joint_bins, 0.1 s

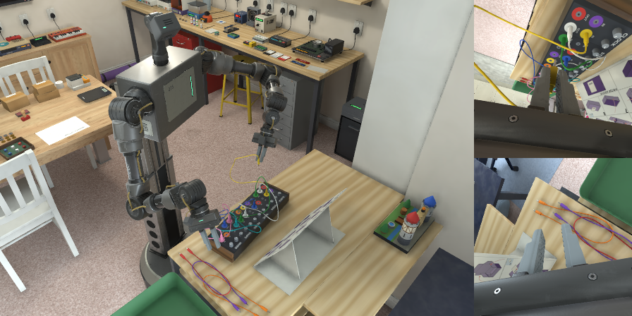R joints 11 18 2 119 15 -99 -126, 527 -424 1067, 51 -27 -82, -82 -43 -37, 24. L joints 61 47 -81 113 -57 -5 55, 435 158 1013, -1 -55 -84, 100 -1 0, 10. Torso joints 923. Base. Camera 1008 -1112 2115, -38 69 -62, 88 47 -2

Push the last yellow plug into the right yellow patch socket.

128 128 128 128 128 128 128 55 125 118 129 134 126 115 163 0 128 128 128 128
